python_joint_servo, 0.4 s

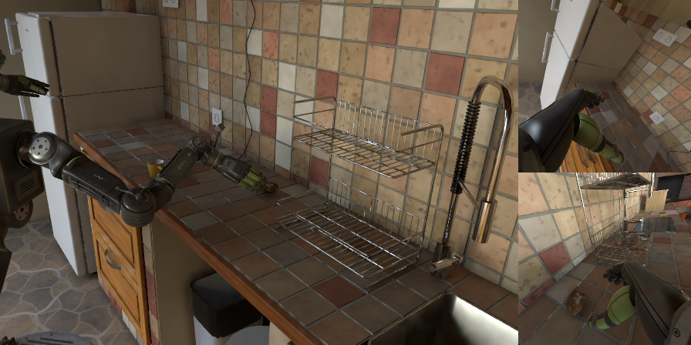R joints -35 61 56 99 14 -82 116, 288 -783 991, 54 -46 -70, -57 -82 10, 81, tips 15 -1 125, 21 94 125, 4 95 126, -12 95 122, -28 95 107. L joints 90 37 -50 134 51 -93 139, 434 34 1225, 44 -81 -40, -87 -49 4, 96, tips 15 12 123, 21 -106 124, 4 -106 125, -13 -107 122, -28 -104 102. Torso joints 377. Camera -1077 -995 1578, 92 13 -38, 15 -99 2
right.servo_j([-0.605, 1.072, 0.982, 1.721, 0.248, -1.435, 2.023])
right.gripper.move(0.081)
right.move_thumb(0.015, -0.001, 0.125)
right.move_index(0.021, 0.094, 0.125)
right.move_middle(0.004, 0.095, 0.126)
right.move_ring(-0.012, 0.095, 0.122)
right.move_little(-0.028, 0.095, 0.107)
left.servo_j([1.570, 0.647, -0.866, 2.342, 0.895, -1.623, 2.424])
left.gripper.move(0.096)
left.move_thumb(0.015, 0.012, 0.123)
left.move_index(0.021, -0.106, 0.124)
left.move_middle(0.004, -0.106, 0.125)
left.move_ring(-0.013, -0.107, 0.122)
left.move_little(-0.028, -0.104, 0.102)
torso.move(0.377)

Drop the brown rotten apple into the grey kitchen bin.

right.servo_j([-0.573, 1.142, 0.917, 1.635, 0.277, -1.365, 2.031])
right.move_middle(0.004, 0.096, 0.126)
left.servo_j([1.568, 0.649, -0.866, 2.344, 0.893, -1.622, 2.425])
